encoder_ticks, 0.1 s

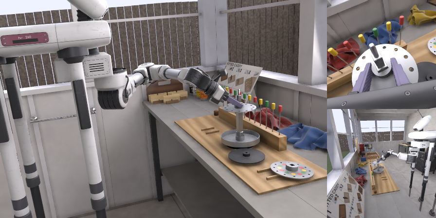R joints -58 95 85 135 133 65 -72, 746 -112 1032, 78 -25 -57, -30 -95 0, 39. Torso joints 637. Base. Camera 111 -1238 1376, 25 93 -26, 96 -28 -8
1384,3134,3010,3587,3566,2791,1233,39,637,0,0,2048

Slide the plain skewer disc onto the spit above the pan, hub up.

1387,3104,3069,3592,3637,2780,1213,30,635,0,0,2048
